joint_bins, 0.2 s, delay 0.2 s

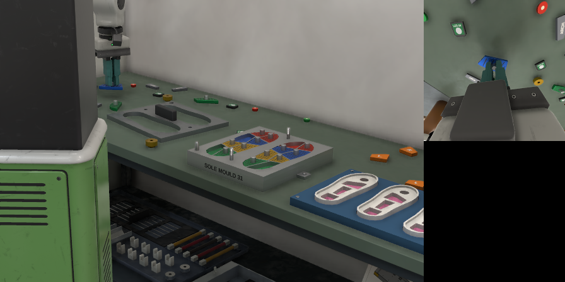R joints -35 59 83 50 -61 -76 -48, 906 26 50, 0 0 -100, 50 -87 0, 10. Torso joints 468. Base. Camera -972 -242 531, 94 -1 -33, 0 -100 1

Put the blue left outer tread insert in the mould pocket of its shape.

118 130 140 167 127 118 133 0 128 128 128 128
